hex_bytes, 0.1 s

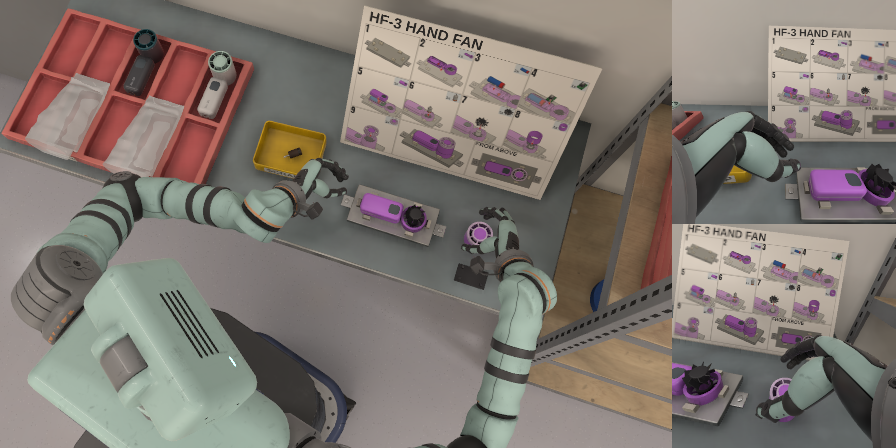R 238 1186 354, -52 79 34, 52 -2 85, 62, tips 12 2 104, 18 76 105, 3 76 105. L -12 1159 439, 72 70 1, 2 0 -100, 13, tips 13 -27 104, 18 -52 105, 3 -52 105. Base. Camera 1263, -2 95 30, 100 2 0

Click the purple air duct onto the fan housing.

79D81D7B27DF8AC84A3C8800800800800800800800800800800800800800800800D67800800800800800800800800800800800800
